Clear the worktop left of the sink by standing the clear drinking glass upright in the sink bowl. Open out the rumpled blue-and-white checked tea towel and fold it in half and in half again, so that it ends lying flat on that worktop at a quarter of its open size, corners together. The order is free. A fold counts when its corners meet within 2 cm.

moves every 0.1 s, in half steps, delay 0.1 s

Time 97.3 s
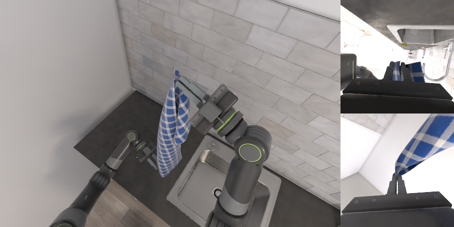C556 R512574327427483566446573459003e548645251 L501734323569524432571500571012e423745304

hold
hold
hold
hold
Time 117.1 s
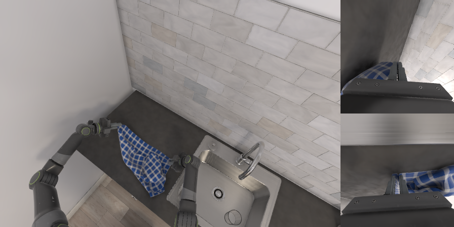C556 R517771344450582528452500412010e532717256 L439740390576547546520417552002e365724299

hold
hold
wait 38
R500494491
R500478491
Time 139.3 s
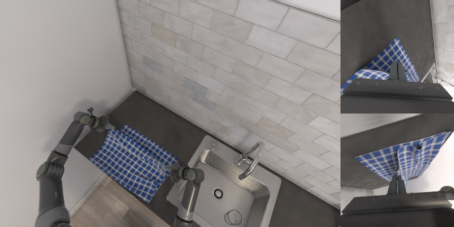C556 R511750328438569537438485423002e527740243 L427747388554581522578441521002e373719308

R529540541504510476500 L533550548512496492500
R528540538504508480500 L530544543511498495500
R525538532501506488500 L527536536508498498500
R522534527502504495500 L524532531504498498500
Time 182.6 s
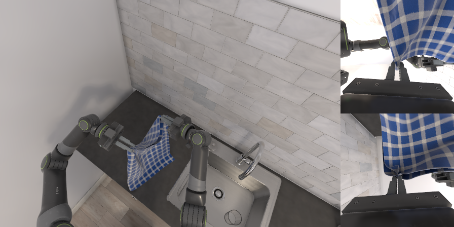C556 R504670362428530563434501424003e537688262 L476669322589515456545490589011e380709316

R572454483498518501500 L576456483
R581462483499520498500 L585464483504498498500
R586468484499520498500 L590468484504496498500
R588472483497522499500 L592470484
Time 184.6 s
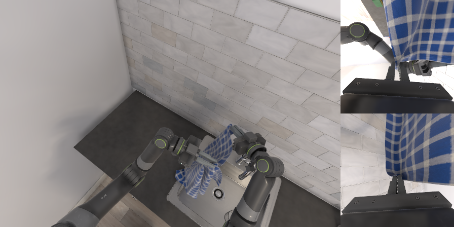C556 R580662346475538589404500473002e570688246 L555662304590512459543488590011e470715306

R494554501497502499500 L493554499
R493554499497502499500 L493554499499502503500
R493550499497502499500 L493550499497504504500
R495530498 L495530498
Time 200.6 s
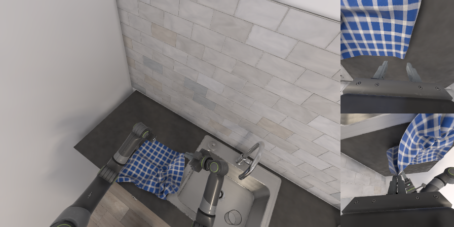C556 R537727339443564551433500426002e548724248 L485753376519594528417500556053e434736310

L521532497500500500497
L540564496
L544572494
L535562494
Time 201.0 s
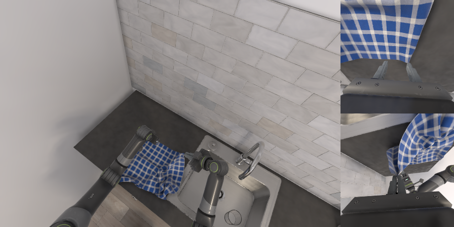C556 R536727339443564551433501426002e548724248 L491763376519594528417500556053e438738308

L517548494502500499497
L504532496
L498516496
L498510496500500500490
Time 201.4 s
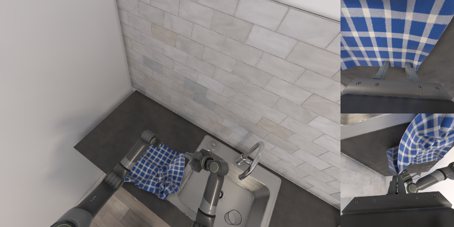C556 R536726339443564551433501425002e548724248 L495771376519594529417499556046e441741304

L499510498498500501490
L499510498497500499490
L498510496497500499490
L498510496498500501490
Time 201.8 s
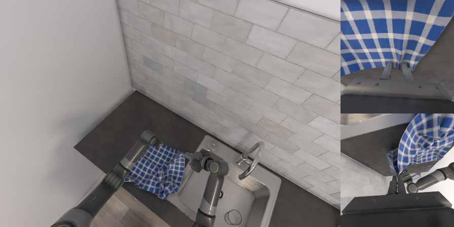C556 R537726339443564551433500425002e548723248 L495771376519594529417499556027e441741304

L498510496498500501490
L500510496497500499491
L500510496497500499491
hold
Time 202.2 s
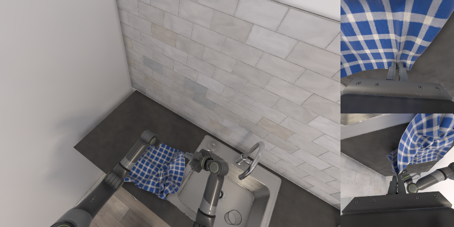C556 R537726339443564551433501426002e548723248 L495771376519594530417499556007e441741304

L499510494497500499495
hold
hold
L498506496
L495486498
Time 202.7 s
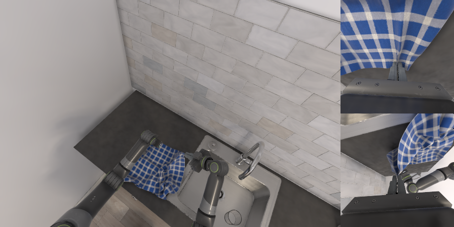C556 R537726339443564551433501426002e548723248 L495771376519594530417499556003e441741304

L493464499499500503500
L493452504504500507500
L492456502509500513500
L491466500514500520500
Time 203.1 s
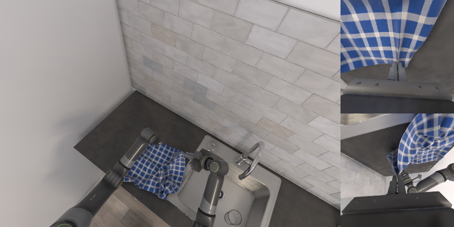C556 R537727339443564551433500426002e548724248 L494766377517594530417497556003e441739306

L494472501517500525500
L493474504518500527500
L492476502518500527500
L492476502520500526500
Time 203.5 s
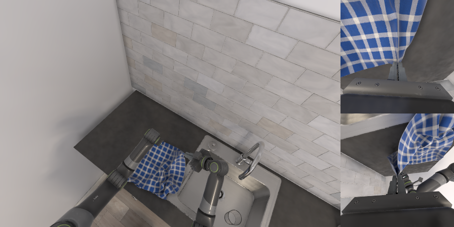C556 R537726339443564551433501425002e548724248 L492759378501592540420477555003e447738304

L492474502520500526500
L494474501517500525500
L494476501516500523500
L496486500512500514500
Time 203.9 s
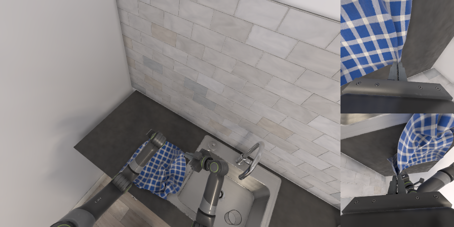C556 R537726339443564551433501425002e548724248 L490754379482582553428452549003e455738300

hold
L498498496501500502500
hold
L499498498
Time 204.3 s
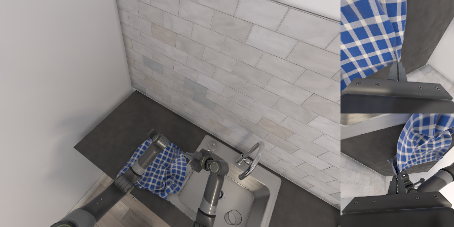C556 R537726339443564551433500426002e548724248 L490753379478580556430447547003e455739299

hold
hold
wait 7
R493478495501500502500 L481462503504498494500
R486458494504500504500 L464424509506496490500
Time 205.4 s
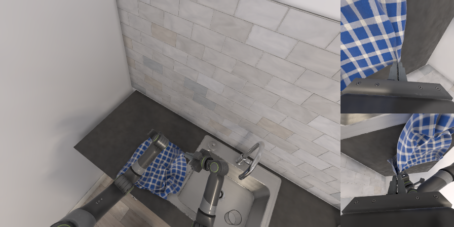C556 R537726339443564551433500426002e548724248 L489752379478580556430447547003e455739299

R481450494505500506500 L458412510505498488500
R481452494505500506500 L460414509506498490500
R483452493505498506500 L461412511506496490500
R485452492505498506500 L462412510508496489500
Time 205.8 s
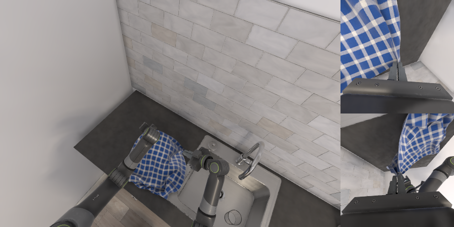C556 R533716338440560554433500426002e548722248 L480733382484578560424451543003e449735306

R483454493505500506500 L463416507512498488500
R480456492504500504500 L462418503515502486500
R478456491506498504500 L462422501519504484500
R477458489504498504500 L464426500520506481500
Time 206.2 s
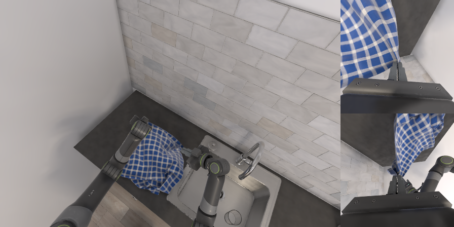C556 R529706337438555556433500425002e548720250 L472715384492573567419455539003e440728314

R479460490504498504500 L466426499517508480500
R479460490504496504500 L465426497513510480500
R479460488505496506500 L467426496506508481500
R477460489505498506500 L467426496503506483500
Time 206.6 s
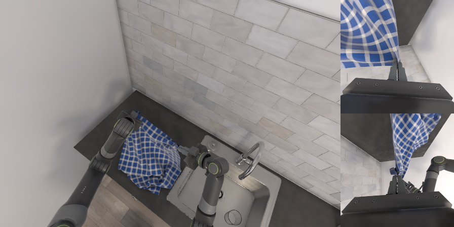C556 R524697336435551556435500424002e547718251 L464699384506565575416463539003e426723320

R477460489504498504500 L466426494505506487500
R479464488504498504500 L469430495506504490500
R487478491 L480456496504502494500
R497492495
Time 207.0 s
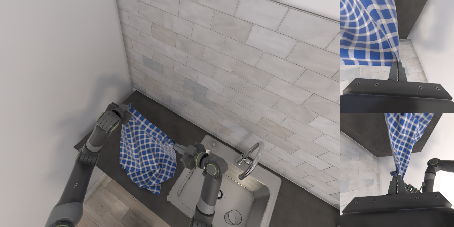C556 R519689334433547557436501423002e547716252 L457684384515562577414470541003e413711325

hold
hold
L500498496
hold
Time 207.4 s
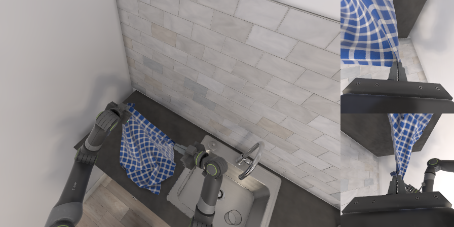C556 R519689334432547557436500423002e546716252 L457683384516562577414470542003e412710325

R499496494 L497496495
R501498493 L497496495
hold
L500498496
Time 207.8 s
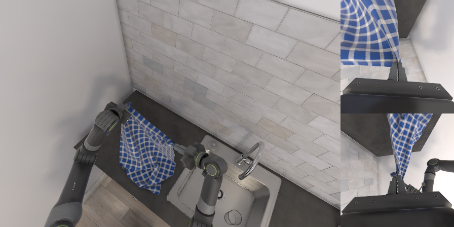C556 R519689334433547557436501423002e547716252 L456683383516562577414470542003e411710325

hold
hold
hold
hold
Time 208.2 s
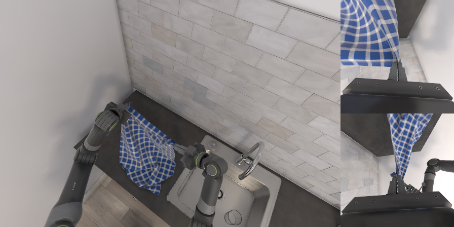C556 R519689334432547557436501423002e547716252 L456683383516562577414470542003e411710325

hold
hold
hold
hold
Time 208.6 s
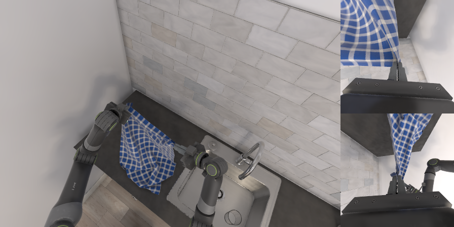C556 R519689334432547557436501423002e547716252 L456683383516562577414470542003e411710325

hold
hold
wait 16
R492518488500498500500 L492520488508488503500
R482538482501498502500 L484542481516476505500
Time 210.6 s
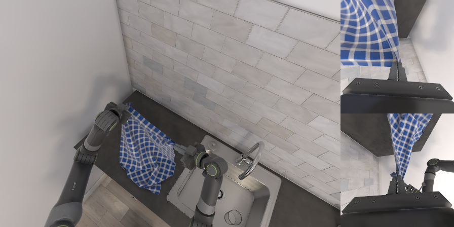C556 R519689334432547557436501423002e547716252 L456683383516562577414470542003e411710325

R478546482 L480550478518472505500
R478544482501498502500 L480550478515472504500
R480544481501496502500 L481550480511472504500
R481546480 L483548479505474502500
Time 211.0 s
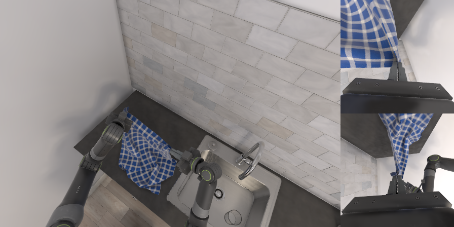C556 R515699331431546557437500423002e541726249 L452694380498553585409463520003e415725319

R482544482501498502500 L486548480503474501500
R483544484501496502500 L487550482501474502500
R485546483 L487554482498476505500
R488550484500498500500 L488558481498480510500
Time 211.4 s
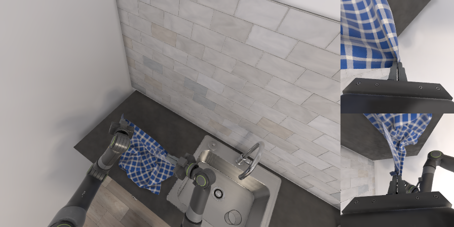C556 R510710327429545555439500421002e534736244 L448707376478550584408462499003e423740309

R492554484503496501500 L493564481495484513500
R498558483 L497572484493486517500
R507556488500496500500 L505572487489486519500
R514552493499496498500 L513568491485488519500
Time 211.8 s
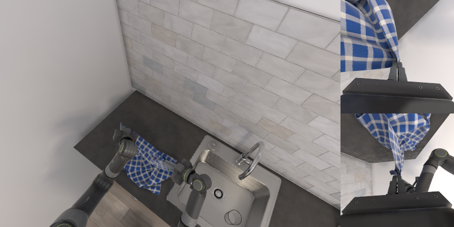C556 R509721325428544554440501420002e530743240 L447721373465551579412453491003e428748301

R525544497495500494500 L525564497480492519500
R531534500491504491500 L536560500478496518500
R538528504490504489500 L545554505478500515500
R543524506491504487500 L551552508482502513500
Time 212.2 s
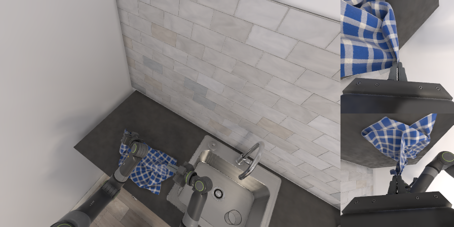C556 R514732325430548553440500420002e532745237 L452736373452556568421440493003e438751295

R546522508491506487500 L554550509482504509500
R546518508491506487500 L554548509483508502500
R544516507491506487500 L554546509486512494500
R542516508490504489500 L549542509487516491500
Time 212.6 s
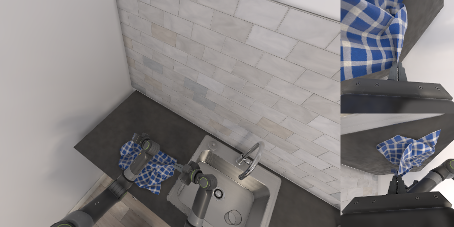C556 R525738327438560551437500423002e539741239 L465749376451563561424435506003e448748294

R540514509491504491500 L546538508485518487500
R539510507494504492500 L546536508486518485500
R535508507494504492500 L545534509483516484500
R532506506494504492500 L544532507479516484500
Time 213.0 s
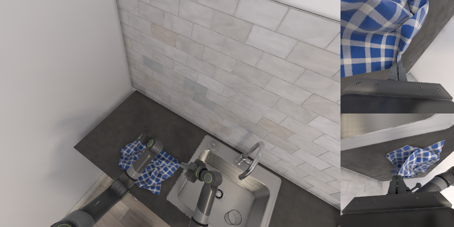C556 R533741330443566549435500424002e543737241 L475757378463572559421443521003e449746295

R526504503495502494500 L536528505477516480500
R518504500497500495500 L527524500477514476500
R513500498497500495500 L521520497480514472500
R512500496 L518518496481512471500
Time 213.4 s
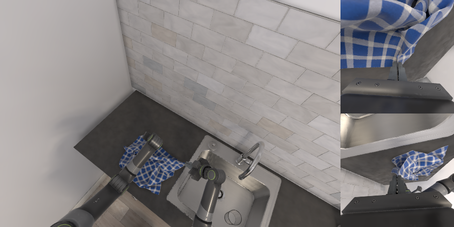C556 R539742331448571547433500425002e546734242 L483764380482585549417460539003e448742300

R512500496496500497500 L517518494481512471500
R510500497 L517516494481512471500
R509498496498500496500 L517518494481512471500
R509498496 L517516494482512473500
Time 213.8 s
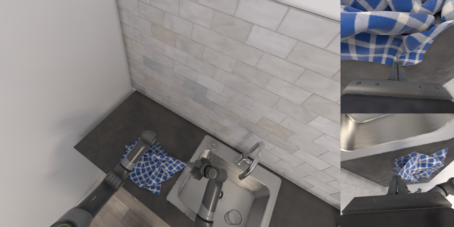C556 R541743332449573545433500426002e547732243 L487769380505593537415485551003e441741304

R504498496499500498500 L511508495489506483500
L503500496497502495500
L500498496
hold
